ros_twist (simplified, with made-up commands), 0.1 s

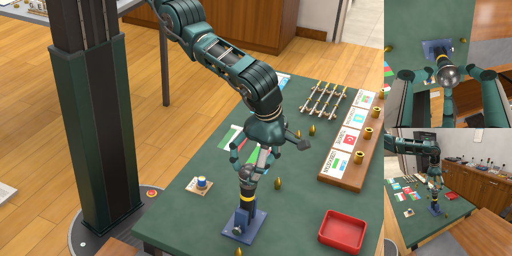R 616 -116 178, -10 -27 -96, -34 -90 29, 45, tips 0 -31 152, 27 16 152, -26 15 152. Camera 1041 -802 870, -54 61 -58, 75 66 -1

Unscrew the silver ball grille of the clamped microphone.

twist: {linear: {x: 0.001, y: -0.003, z: 0.002}, angular: {x: -0.01, y: -0.01, z: 2.12}}
gripper: {position: 0.030}
thumb: {thumb_x: 0.000, thumb_y: 0.000, thumb_z: 0.000}
index: {index_x: 0.000, index_y: 0.000, index_z: 0.000}
middle: {middle_x: 0.000, middle_y: 0.000, middle_z: 0.000}
